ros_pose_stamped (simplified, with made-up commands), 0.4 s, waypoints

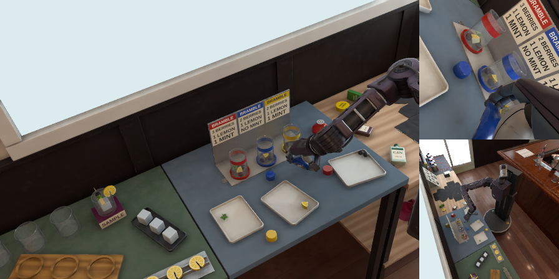R 520 -101 44, 8 -21 -97, 99 15 5, 54, tips 13 6 105, 20 74 106, 6 71 105, -8 36 47, -18 35 43. Base. Camera -58 633 966, 63 -44 -64, -66 -74 -14
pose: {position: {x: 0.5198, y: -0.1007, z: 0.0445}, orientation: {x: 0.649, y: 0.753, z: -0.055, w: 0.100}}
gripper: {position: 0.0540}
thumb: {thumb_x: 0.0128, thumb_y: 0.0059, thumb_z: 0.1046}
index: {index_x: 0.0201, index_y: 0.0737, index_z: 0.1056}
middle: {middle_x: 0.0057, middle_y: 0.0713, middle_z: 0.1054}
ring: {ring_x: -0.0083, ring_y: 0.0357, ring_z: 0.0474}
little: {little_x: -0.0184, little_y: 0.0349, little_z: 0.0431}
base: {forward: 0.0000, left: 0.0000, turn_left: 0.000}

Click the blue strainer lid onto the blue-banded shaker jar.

pose: {position: {x: 0.5200, y: -0.0991, z: 0.0366}, orientation: {x: 0.617, y: 0.741, z: -0.158, w: 0.213}}
gripper: {position: 0.0390}
thumb: {thumb_x: 0.0130, thumb_y: 0.0209, thumb_z: 0.1036}
index: {index_x: 0.0197, index_y: 0.0660, index_z: 0.1055}
middle: {middle_x: 0.0055, middle_y: 0.0628, middle_z: 0.1042}
ring: {ring_x: -0.0084, ring_y: 0.0350, ring_z: 0.0480}
little: {little_x: -0.0181, little_y: 0.0350, little_z: 0.0432}
base: {forward: 0.0001, left: 0.0002, turn_left: 0.000}
